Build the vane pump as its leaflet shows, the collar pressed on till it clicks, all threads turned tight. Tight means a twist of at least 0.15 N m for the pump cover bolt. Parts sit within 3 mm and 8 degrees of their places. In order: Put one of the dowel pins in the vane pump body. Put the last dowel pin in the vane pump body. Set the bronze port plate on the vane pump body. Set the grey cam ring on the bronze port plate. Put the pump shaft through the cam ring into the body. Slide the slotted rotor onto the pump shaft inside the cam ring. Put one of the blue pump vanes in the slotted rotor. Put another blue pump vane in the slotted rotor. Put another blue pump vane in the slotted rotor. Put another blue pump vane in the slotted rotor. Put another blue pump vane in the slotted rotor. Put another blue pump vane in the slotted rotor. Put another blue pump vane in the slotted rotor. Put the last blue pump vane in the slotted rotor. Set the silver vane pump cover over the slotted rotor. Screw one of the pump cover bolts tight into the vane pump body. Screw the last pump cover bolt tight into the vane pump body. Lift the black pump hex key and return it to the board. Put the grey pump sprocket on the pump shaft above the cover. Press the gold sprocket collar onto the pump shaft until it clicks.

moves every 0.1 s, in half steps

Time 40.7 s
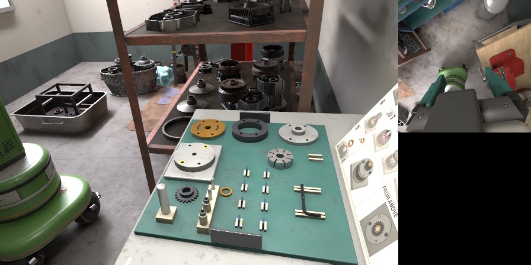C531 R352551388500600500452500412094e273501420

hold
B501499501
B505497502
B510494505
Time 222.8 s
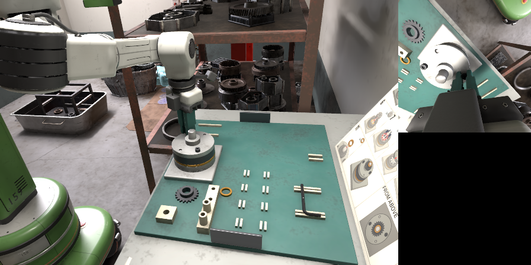C531 R484608426500600500440500580012e437529356

R500498500500620500500
R500498500500624500500
R500498500499624498500
R500498500501622497500e495518496
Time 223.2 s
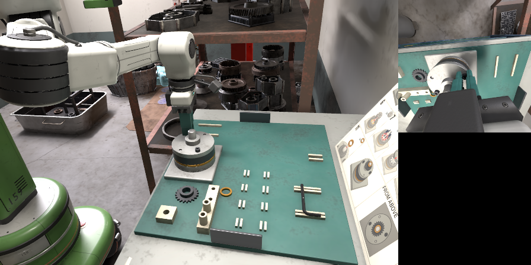C531 R484608426500600499524500597012e437534356

R500498500502622499500
R500498500502624499500
R500498500500624500500e496518497
R500498500500622500500
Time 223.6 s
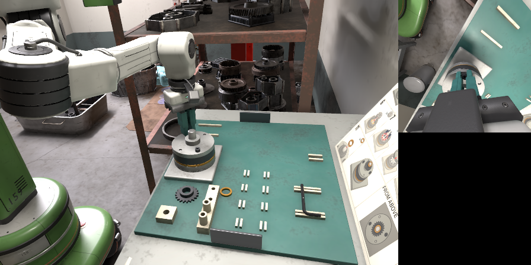C531 R484608426500600499590500543012e436538355

R500498500502622499500
R500498500502622499500
R500498500500624500500e498522501
R500498500500624500500
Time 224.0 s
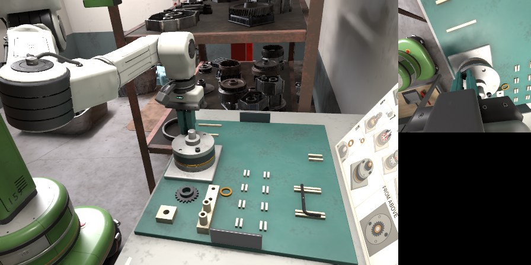C531 R484608426500600499590499456012e435543355

R500498500502622499500
R500498500502622499500e493524499
R500498500500624500500
R500498500500624500500
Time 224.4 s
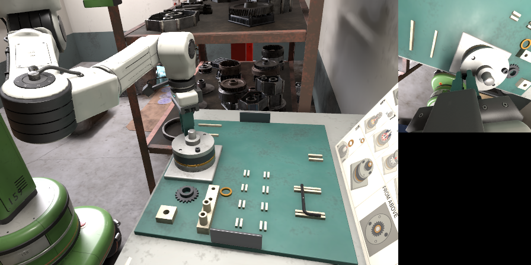C531 R484608426500600500523500403012e434549355

R500498500500622500500
R500498500502622499500e495524503
R500498500502622499500
R500498500500624500500
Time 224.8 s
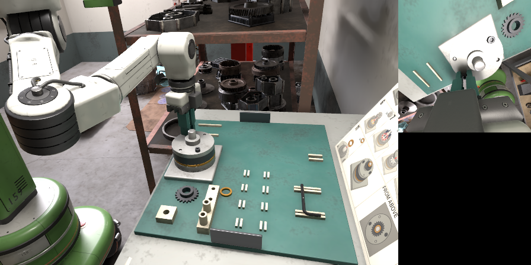C531 R484608426500600500439500421012e433554356

R500498500500624500500
R500498500499622498500e496528505
R500500500499622498500
R500498500502596499500
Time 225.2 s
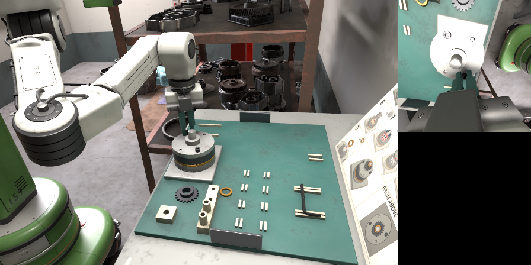C531 R484608426500600499400500495012e433561358

R500498500502550499500
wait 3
R499498498500500500510
R499498498500500500505
hold
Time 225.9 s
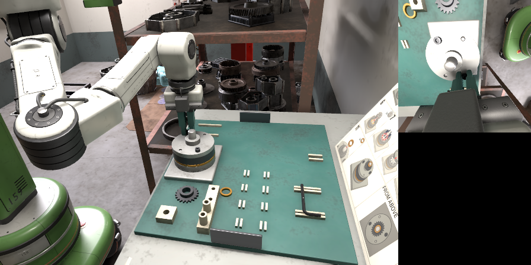C531 R484608426500600500400500508012e432563358

hold
R500500500
hold
R500500500500474500500e504486498
